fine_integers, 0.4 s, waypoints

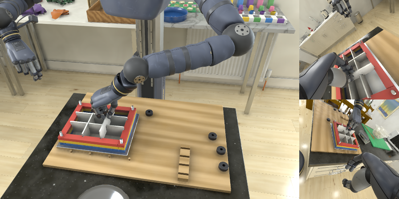R 441 -247 145, 0 1 -100, 42 91 1, 28, tips 14 25 124, 24 68 126, 7 68 125, -10 40 66, -22 39 59. L 494 87 93, 1 -4 -100, -28 96 -4, 0, tips 15 -40 124, 24 -52 126, 6 -54 125, -10 -42 56, -21 -38 54. Base. Camera 994 454 635, -72 -30 -62, -37 93 -2
44116,-24730,14510,6796,30666,94,2778,1446,2523,12427,2359,6808,12557,651,6794,12498,-996,4004,6550,-2169,3878,5914,49386,8721,9290,4385,-31095,665,0,1460,-3961,12403,2410,-5248,12559,641,-5386,12473,-966,-4245,5646,-2068,-3837,5415,0,0,0

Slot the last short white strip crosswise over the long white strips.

44141,-24681,14519,6795,30664,91,2784,1461,2450,12433,2456,6820,12555,654,6801,12495,-1002,4015,6562,-2145,3877,5916,49477,8725,8829,4488,-31102,761,0,1788,-6072,11446,2101,-4127,12081,554,-4508,12015,-984,-4188,5653,-2009,-3841,5453,-1,0,-12
